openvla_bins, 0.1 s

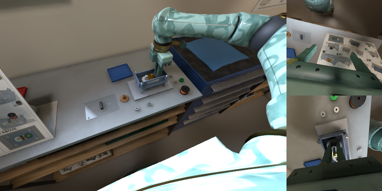R 72 -118 527, -1 57 82, 36 77 -53, 15. L -422 26 192, 1 57 82, -94 29 -19, 110. Base. Head -21 55. Camera 1279, 0 -57 -82

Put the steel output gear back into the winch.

128 128 128 128 128 128 61 128 128 128 128 128 128 255 128 128 128 128 128
